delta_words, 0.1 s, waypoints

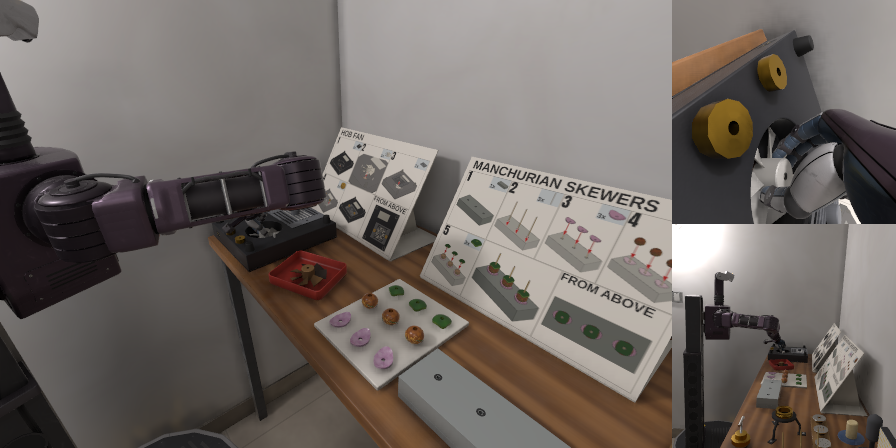R -230 451 881, 38 89 26, -56 0 83, 24, tips 13 20 105, 20 57 106, 5 57 105, -9 36 47, -18 35 43. Base. Camera 491, -2 44 90, 100 5 0

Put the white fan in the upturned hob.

R right 0 close 13t500499500i500501500m500501500r500500500l501499501 B500500500
